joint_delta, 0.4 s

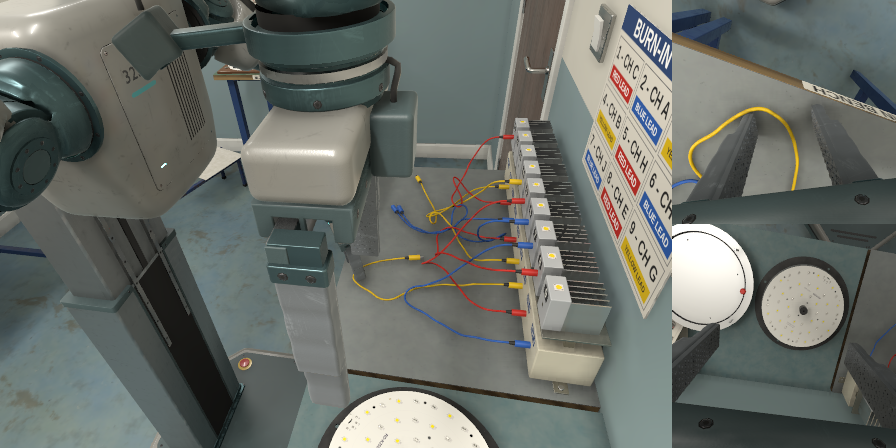R joints -22 132 31 121 -55 73 -135, 463 -331 473, 0 0 -100, 0 100 0, 128. L joints 46 38 -96 133 33 -96 125, 346 163 17, 15 8 -99, -48 87 0, 56. Torso joints 831. Base. Camera 522 -538 720, -22 75 -62, 97 21 -9

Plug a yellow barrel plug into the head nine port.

R501500500500501501500500 L529501516546542461519499 B500500500
